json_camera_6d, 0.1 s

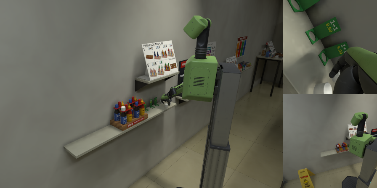R 240 94 2021, 21 67 71, -82 -27 50, 32, tips 15 14 124, 15 79 125, 7 43 74, -9 40 66. Base. Camera 844, 2 -93 -36
{"arm": {"position": [0.240, 0.094, 2.021], "rotation": [-0.532, 0.689, -0.492, -0.819, -0.272, 0.505], "gripper": 0.032, "thumb": [0.015, 0.014, 0.124], "index": [0.015, 0.079, 0.125], "middle": [0.007, 0.043, 0.074], "ring": [-0.009, 0.040, 0.066]}, "base": [0.000, 0.000, 0.000]}

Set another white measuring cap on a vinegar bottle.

{"arm": {"position": [0.243, 0.101, 2.031], "rotation": [-0.532, 0.689, -0.493, -0.819, -0.271, 0.505], "gripper": 0.025, "thumb": [0.015, 0.019, 0.124], "index": [0.016, 0.074, 0.125], "middle": [0.007, 0.043, 0.074], "ring": [-0.009, 0.040, 0.066]}, "base": [0.000, 0.000, 0.000]}
